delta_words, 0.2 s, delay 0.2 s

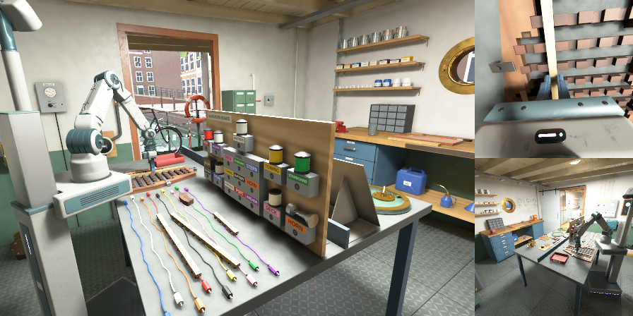R -540 443 1458, 0 100 -1, 52 -1 -85, 13. Base. Camera 1348, -1 25 97, 100 2 0

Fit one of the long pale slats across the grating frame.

R down 3 close 12 B500500500
